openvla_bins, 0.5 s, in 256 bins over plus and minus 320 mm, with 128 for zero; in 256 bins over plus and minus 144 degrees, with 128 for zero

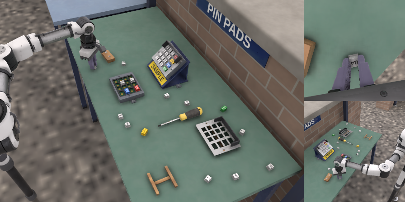R -290 -178 1378, 0 67 74, -36 69 -63, 15. Base. Camera 913, 1 -68 -73

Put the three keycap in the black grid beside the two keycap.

146 125 108 128 134 135 23 128 128 128
